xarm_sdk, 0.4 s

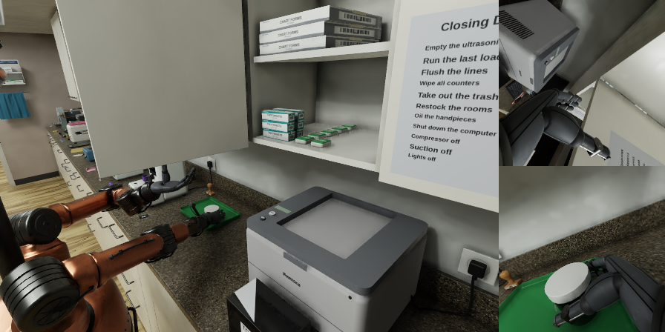R 703 245 55, 41 85 -34, 90 -44 0, 81, tips 12 -11 103, 18 89 104, 3 90 106, -11 90 102. L 423 -57 458, 28 -31 91, -64 64 42, 81, tips 13 10 103, 17 -89 104, 4 -90 105, -10 -90 102. Camera 92 -804 717, 60 73 -33, 76 -65 -4
right.set_servo_cartesian([702.7, 245.0, 55.3, -179.9, -70.3, 63.8])
right.set_gripper_position(850)
right.move_thumb(12.2, -10.6, 103.1)
right.move_index(17.6, 89.1, 104.2)
right.move_middle(3.0, 89.7, 105.6)
right.move_ring(-11.0, 90.3, 102.5)
left.set_servo_cartesian([423.5, -56.6, 457.9, 24.9, -1.3, 44.5])
left.set_gripper_position(850)
left.move_thumb(12.8, 10.3, 103.3)
left.move_index(17.5, -89.3, 104.0)
left.move_middle(3.5, -89.5, 105.3)
left.move_ring(-10.3, -90.4, 102.5)

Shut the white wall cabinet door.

right.set_servo_cartesian([684.9, 201.5, 79.1, -179.6, -70.5, 63.7])
right.move_thumb(12.3, -10.9, 103.7)
right.move_index(17.5, 90.1, 104.5)
right.move_middle(3.1, 90.2, 105.5)
left.set_servo_cartesian([423.6, -57.0, 457.9, 24.9, -1.3, 44.5])
left.move_thumb(12.7, 10.3, 103.5)
left.move_index(17.4, -89.6, 104.7)
left.move_middle(3.6, -89.5, 105.6)
left.move_ring(-10.2, -89.8, 102.4)
